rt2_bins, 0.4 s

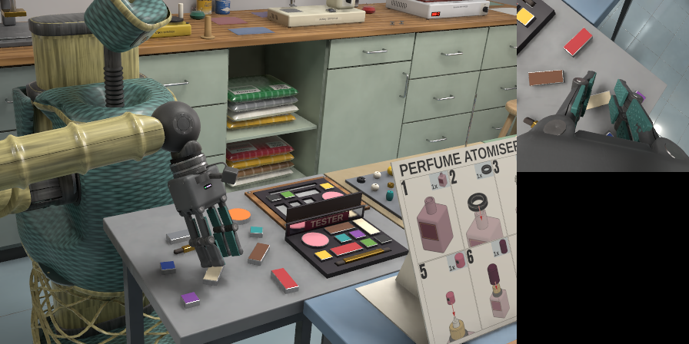R 590 -19 59, 44 15 -89, 31 -95 -1, 35. Camera 1392 -482 641, -76 50 -42, 54 84 5

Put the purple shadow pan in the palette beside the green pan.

0 158 79 125 128 128 72 176
